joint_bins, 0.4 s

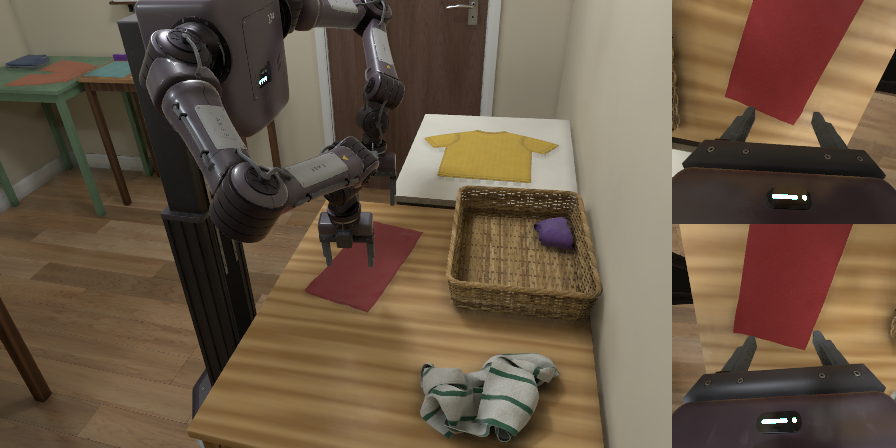R joints 57 41 -93 115 -69 -29 57, 308 -88 99, -2 13 -99, 99 16 0, 81. L joints 64 59 -104 123 -56 -28 65, 299 170 99, 2 -14 -99, -99 -17 0, 82. Torso joints 824. Base. Camera 620 -1000 820, -29 79 -54, 95 30 -8

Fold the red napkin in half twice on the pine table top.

142 106 123 100 124 149 70 189 111 124 129 141 132 98 195 190 129 128 128 128
